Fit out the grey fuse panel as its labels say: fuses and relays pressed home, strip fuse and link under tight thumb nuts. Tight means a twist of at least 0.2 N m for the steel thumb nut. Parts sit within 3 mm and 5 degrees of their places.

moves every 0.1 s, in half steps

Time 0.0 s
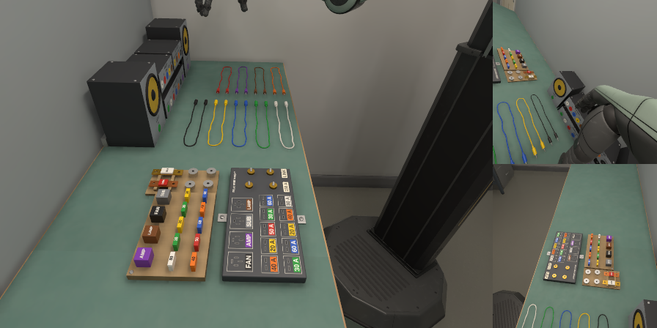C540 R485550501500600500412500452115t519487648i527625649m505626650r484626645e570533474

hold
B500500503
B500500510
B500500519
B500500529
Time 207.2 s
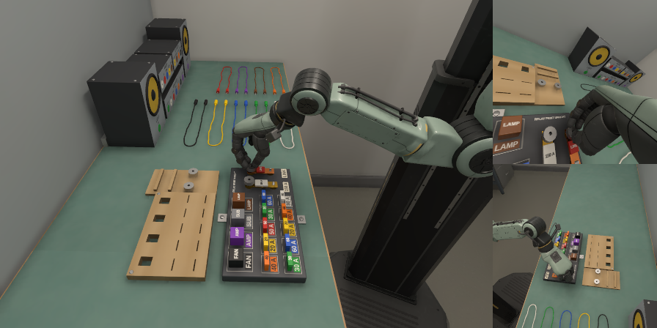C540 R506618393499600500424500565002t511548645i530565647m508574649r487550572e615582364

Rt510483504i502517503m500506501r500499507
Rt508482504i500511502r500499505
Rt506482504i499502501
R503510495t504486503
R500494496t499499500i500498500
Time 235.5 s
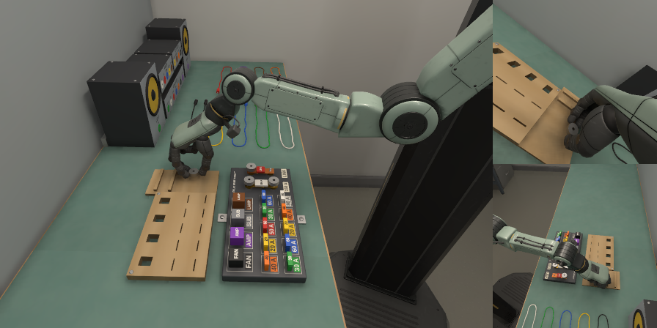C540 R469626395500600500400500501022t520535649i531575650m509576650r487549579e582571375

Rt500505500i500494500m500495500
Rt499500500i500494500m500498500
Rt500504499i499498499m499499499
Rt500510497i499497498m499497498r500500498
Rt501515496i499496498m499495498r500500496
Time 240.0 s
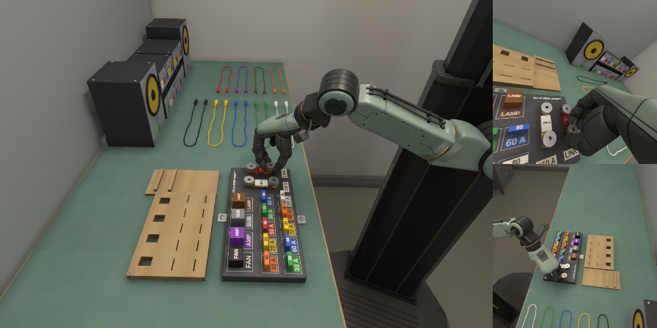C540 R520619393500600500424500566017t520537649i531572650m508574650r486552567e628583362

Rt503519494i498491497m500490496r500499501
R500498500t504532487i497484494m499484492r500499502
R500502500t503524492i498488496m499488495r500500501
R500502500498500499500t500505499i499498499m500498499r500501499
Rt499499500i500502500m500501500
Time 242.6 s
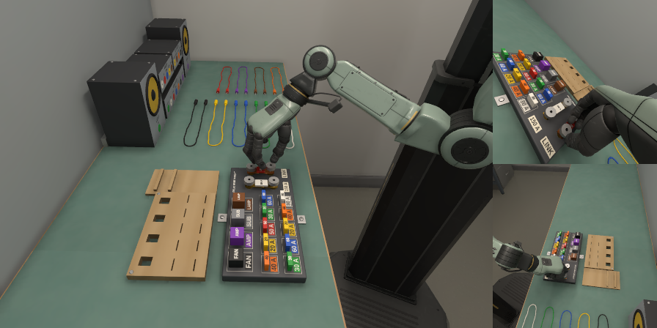C540 R517617395500600500407500463020t517535649i531574650m508574649r487548580e615582370

R508506449
R544510451
R548512493498500499500t509507500
R527506545
R489504565t501502500i500498500m500498500
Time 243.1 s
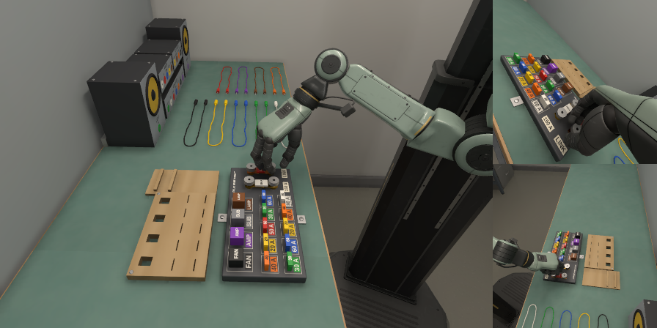C540 R523618392499600500408499462024t521537649i531575650m510585652r487548580e621582366

R456506558t499500500m498488497
R456504512m499489497
R476502457i498494499m500498499
R515498433i500499500m500501500
R550500441
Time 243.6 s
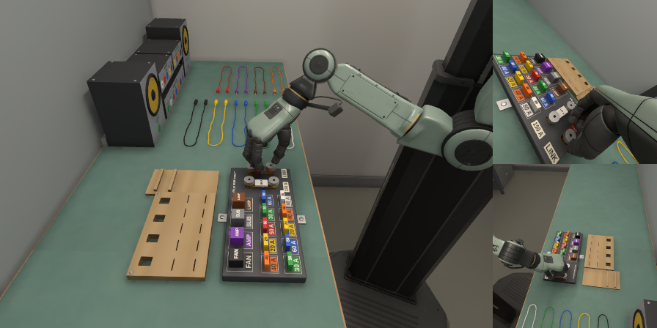C540 R519618391500600500407500462026t512529649i531574650m508573649r487548580e617582368

R549502486t513511499m500503501
R524502543t505507499m500501501
R489506565t501502500
R457506561t499499500m499489497
R458504513m500490497
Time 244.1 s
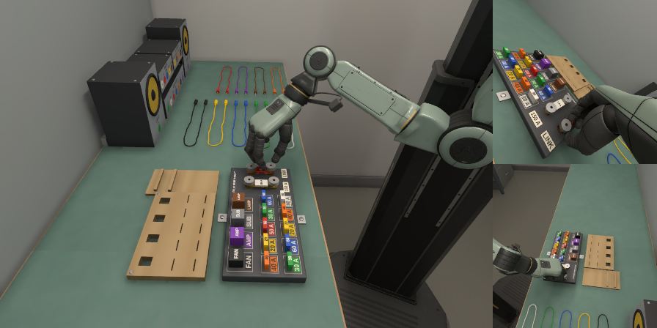C540 R517618399500600499407500462018t520538649i531577651m508575650r487548580e615582370

R477500455t499499500i498494498m500498499
R514498434i499499499
R549500442m500504502
R547504490t512511499
R523502545m500501500
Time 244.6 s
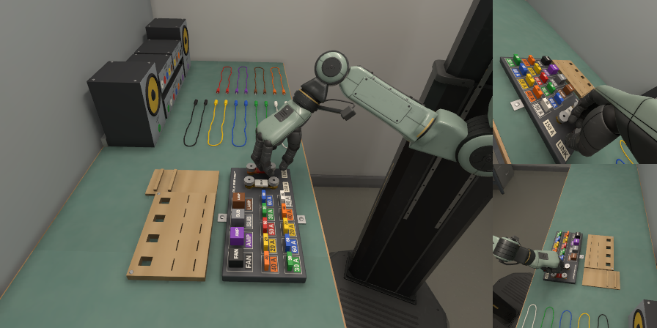C540 R523618390499600500408499462021t520538648i530575650m509581652r487548580e622582366

R489504565t501501500i501499500
R457504561t499499500m499488496
R458504513m499489497
R476502457i498494499m500498500
R514498434i499498500
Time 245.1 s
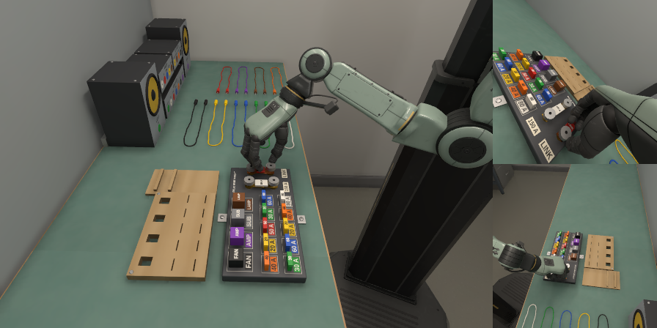C540 R516618394500600500407500462024t510530649i531574650m508571649r487548580e615581370

R547500441t505505500m501504502
R545502489t512511500
R525502546t504506499i500501500m500501500
R491506561t500501500i501499500
R459506557m498489497
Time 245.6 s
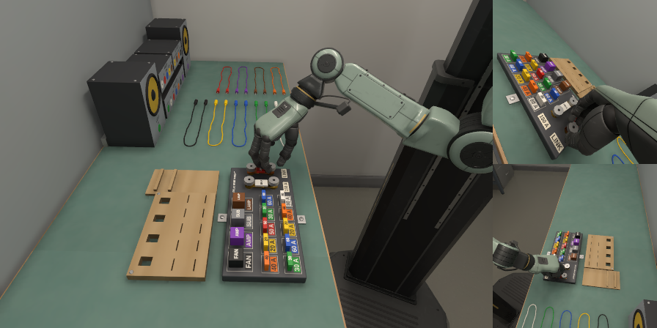C540 R520618396500600499408499462022t520538649i532580651m509579651r487548580e619582368

R465502538m499488496
R487500515i498494498m500497499
Ri499498499m500501500
hold
R499500497
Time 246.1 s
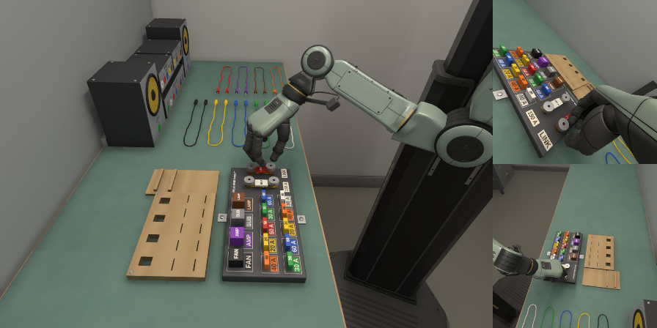C540 R518618399500600500407500462018t519538649i530574650m508575649r487548580e614581371

R491500474i500501501
R487500449
R513500441
R545502445t507506499
R546506487t512511499
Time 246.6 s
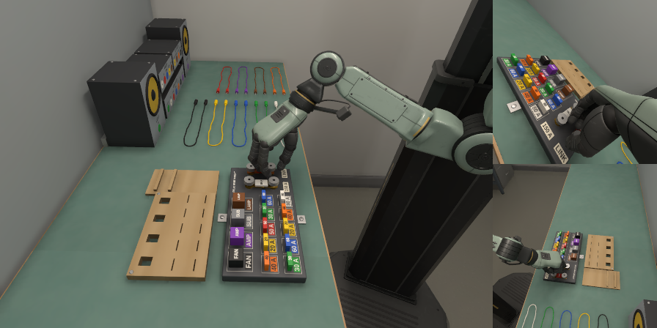C540 R522618389500600500407500462021t519536649i530576651m508575649r487548580e620582366

R525504546t505506499
R490506566t500501500i501497499
R457506561m499490498
R457504515m499490497
R475502458t499499500i498494498m500498499
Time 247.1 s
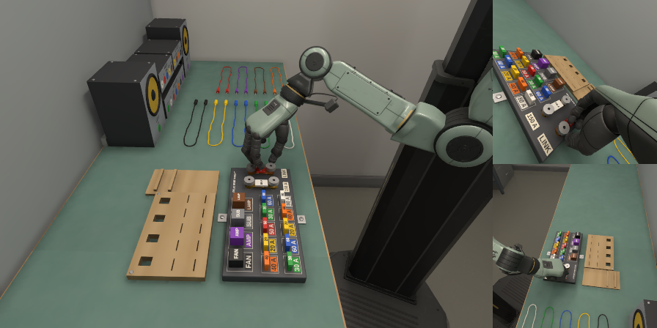C540 R516619397501600499407500462018t518536649i531574650m508572649r487548580e614581371

R514500434i499499500
R550500441m501505502
R548502488t513511499i500501500
R523502545t505506499m500501501
R489506565t501501500
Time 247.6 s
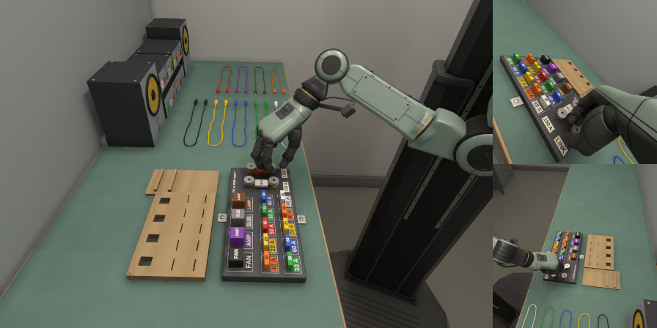C540 R523618393499600500408499462022t521538648i530575650m510584652r487548580e621582366

R457508561t499499500m498491498
R458508513m499491498
R476508457m500498499
R513500436
R549500442t505505500m501505502
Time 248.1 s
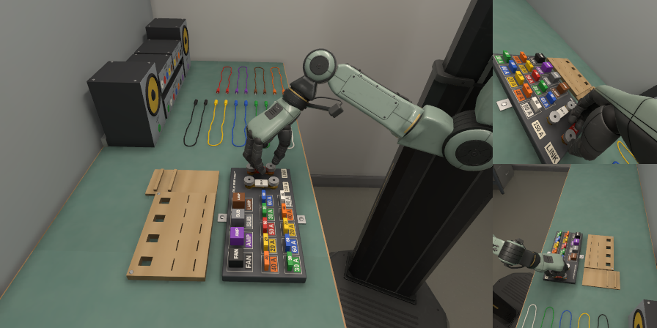C540 R519618391500600500407500462025t513530649i530575650m508573649r487548580e617582368

R548504488t512511499
R523504545t505506500
R488508567t501501500m499499500
R456508562t499499500m498491498
R458506513m499491497
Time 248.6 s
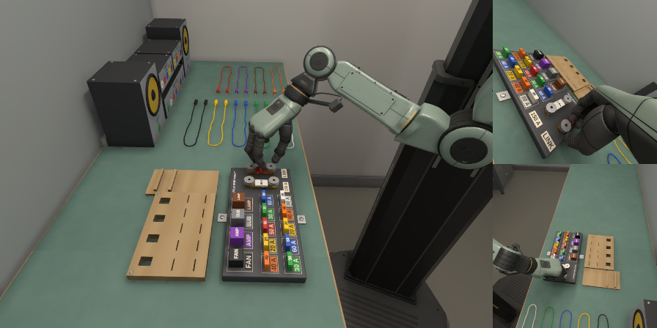C540 R517619399500600499407500462019t520538649i531576650m508575650r487548580e615582370

R476504457t499499500i499495499m500498499
R516500435i500499500
R550500441t505505500m500505503
R546504487t512510499
R522504547m500501500
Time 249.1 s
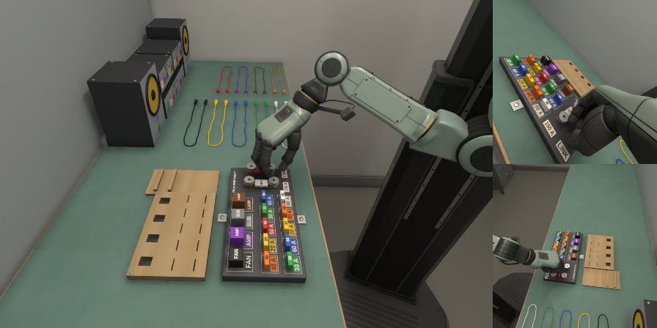C540 R523618390499600500407499462021t520538648i531576650m508579651r487548580e622582366

R489508568t501501500
R458506562t499499500m499490497
R458504513m500490497
R476502457i499494499m500498500
R513500436i500499500m500501500
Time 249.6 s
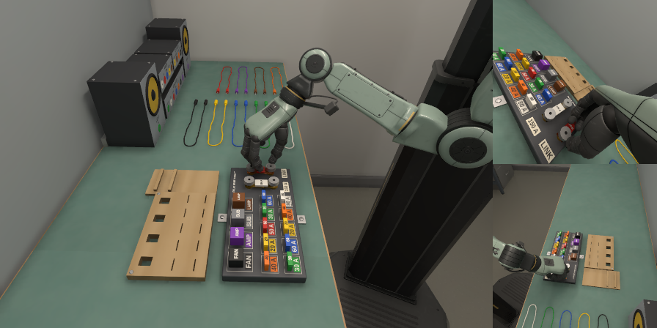C540 R516618394500600500407500463023t511530649i531574650m508570648r487548580e615581370

R547502441t505505500m500505502
R545504489t511511500i500501500m500503501
R524502548
R490506566t501501500m500499500
R458508562t499499500m499491498
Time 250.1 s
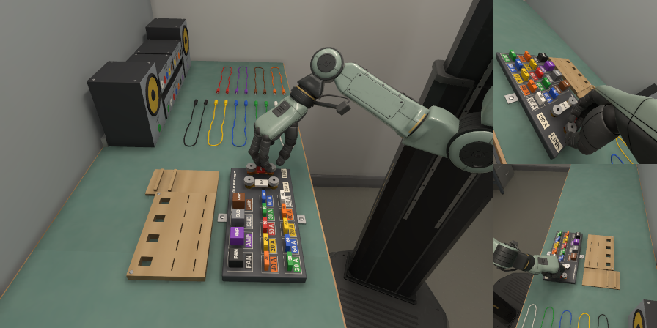C540 R520618396499600499408499462020t521539649i532579650m508578651r487548580e619582368

R456508512m500491498
R474506456i499496500m500498500
R513500436
R549502442m500506502
R548506488t513509500m500504501
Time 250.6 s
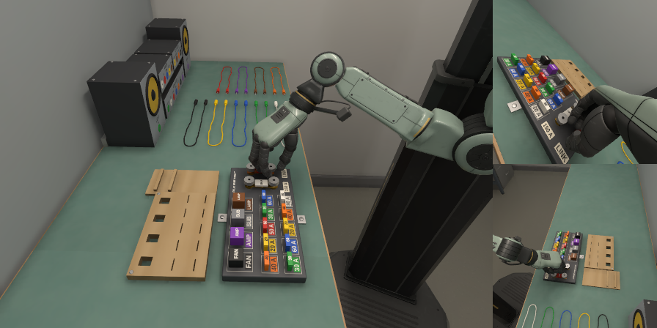C540 R522618389500600501407500463020t518536649i530576651m508574650r487548580e620582366

R523504545m500501500
R491506561t501501500i501497499
R461508556m499490498
R468506537t498499500i499498499m499490497
R486502517i498495499m500498499
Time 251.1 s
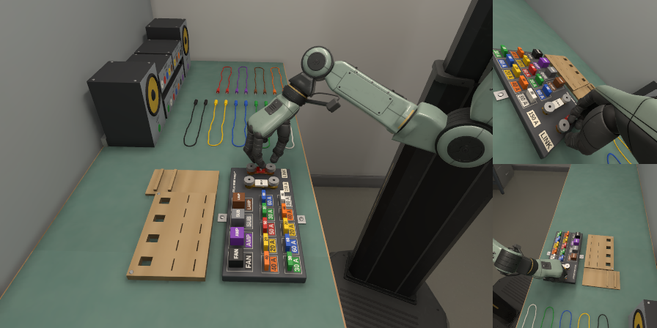C540 R517619399500600499407500462017t520538649i531575650m508573649r487548580e615581371

Ri499498499m500501500
hold
R499500497
R491500474
R487500449i500501501
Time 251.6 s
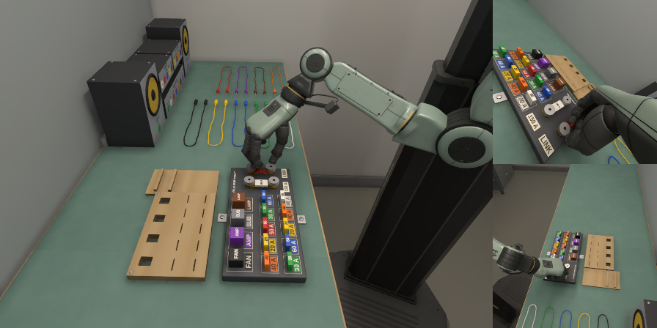C540 R516619396500600500407500463018t517535649i531574649m508571648r487548580e614581370

R515500442
R545504445t506506499m501505502
R546508487t511509499
R526504544
R490504566t501501500m500499500
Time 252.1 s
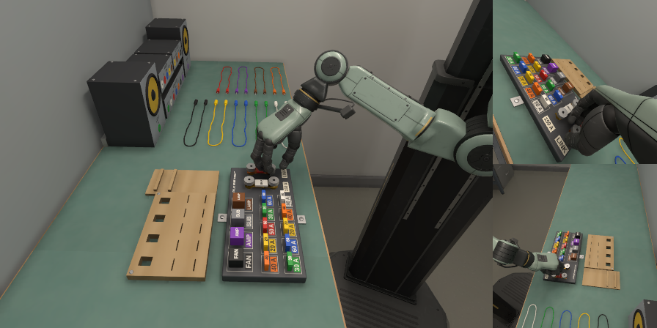C540 R523618393499600500408499462023t521539648i531575650m510586652r487548580e621582366

R456506562t499499500m498490497
R455506514m498489497
R475506458i499495498m499498499
R516502435
R550502441t504504500m501506503
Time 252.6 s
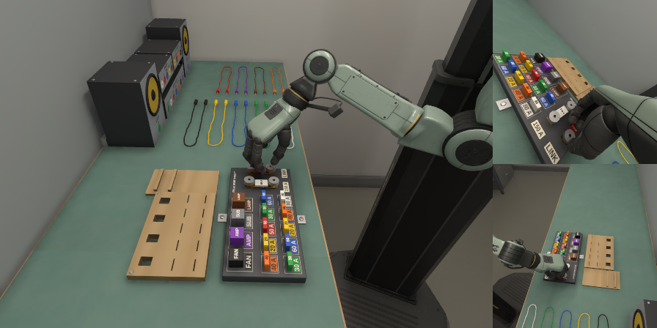C540 R519618391500600500407500462022t512532648i531573649m507573649r487548580e617582368

R549506486t512508500i500501501
R523506545t505504500
R489508565t501501500
R457508563m499492498
R457510515t499499500m499491498
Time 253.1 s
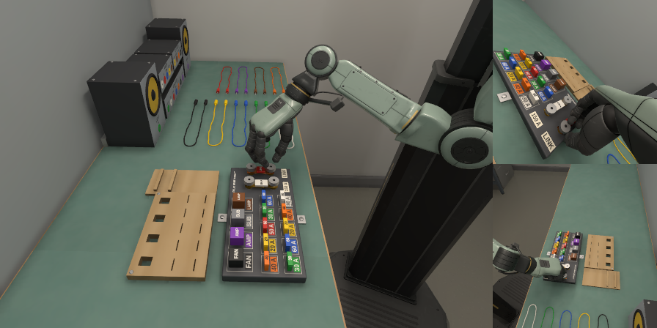C540 R518618399500600499407499462017t520538649i531573650m508575650r487548580e615581370

R474512460m500498499
R507502447i500501500
R537502459500498500500i500502500m500507502
R529502489500486500500t510504500i500505500m500509502
R504496518500470500500t507502499m500506501
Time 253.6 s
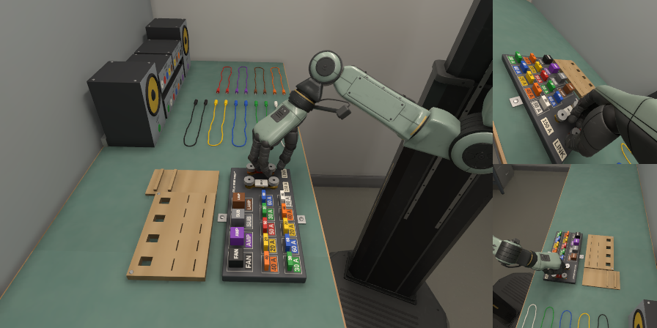C540 R521619391500600501410500455023t520535649i531577650m508578650r487548580e619582367

R491496525498462499500t501498500m500503500
R493502517498462499500
R500504504500476500500m500499500
R503502499500492500500t499502500i500498500m500498500
R502502497t499506500i500495500m500495500
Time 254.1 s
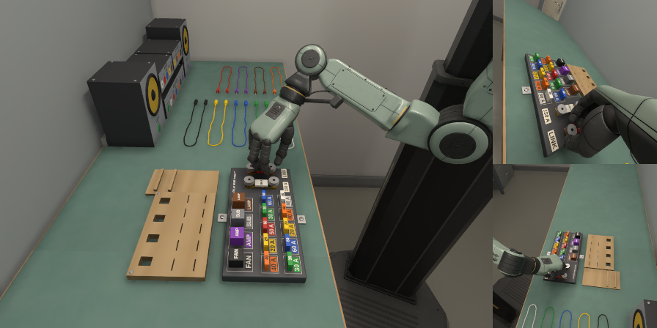C540 R520619394500600500423500437025t520534649i531578650m508578650r487548580e611581373

Ri500494500m500495500
R499502502t500505500i500494500m500495500
Rt500500499i500494500m500498500
R500502500500500500500t500508498i499496499m500497499r500500499
Rt502524492i498489496m500490496r500500497
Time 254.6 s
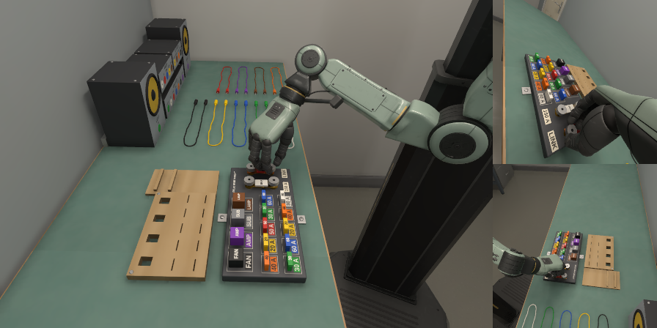C540 R520619394500600500423500437017t520537649i531573651m508574650r487548579e611581373

Rt504539484i497483492m499484492r500500496
R500502500500502500500t505542481i497480492m499482491r500500496
R500504500500520500500m499481490r500500496
R498508499500540500500t504532484i497485494m499482491r500500497
R500508500500550500500t504533484m498481491r500500497
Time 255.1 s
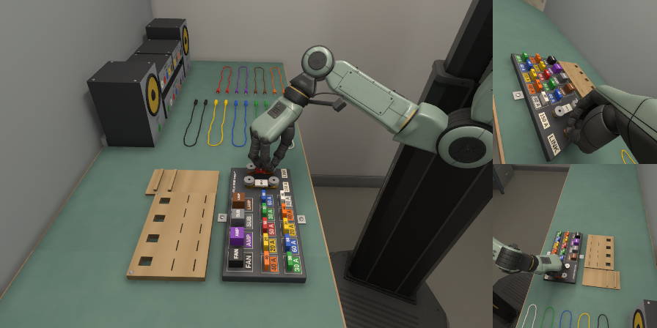C540 R520618393500600499412500453004t518547646i530566648m509574650r487548573e614581370

R499508502500554500500r500501497
R498508503500554500500
R497508505502554501500t509532484m500481490r500501497
R497508505503556499500
R499508506503556499500
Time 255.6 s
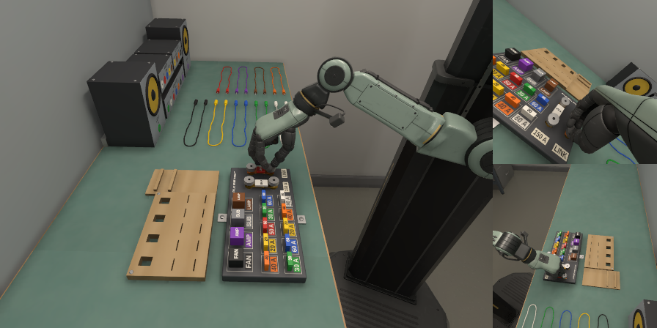C540 R520618393500600499400500501002t513548646i530564647m509574650r487550569e625582364

R499508506500554500500r500501498
R501508507500554500500
R502506508500554500500
R502506508501556498500
R502506508501556498500
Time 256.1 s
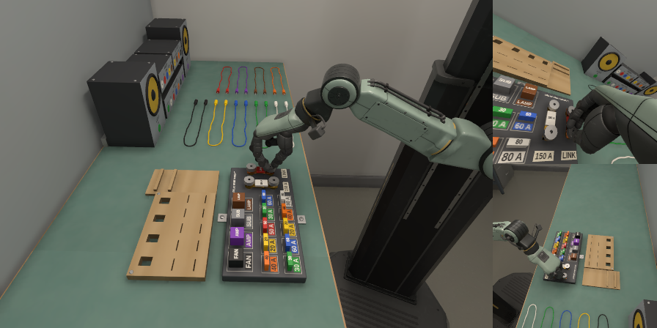C540 R519619392500600499412500548000t508549645i530561647m510574649r487551567e629583362

R505506507501554498500
R507506508501536498500
R508506509501516498500
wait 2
Rt517529486m497480492r500501500
Rt516521491i499498498m497485494r500500502
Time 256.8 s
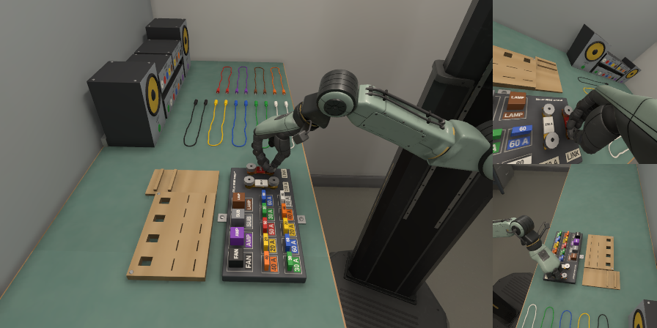C540 R519619392499600500424499565000t506550644i530560646m510575649r487551567e628583362

Rt513501500i501509502m498495498r500499506
Rt511486504i502518504m499503501r500496509
Rt511483504i502519504m499505501r500497508
Rt510481504i501516503m499506502r500499507
R500508496t508481504i499506501m499503501
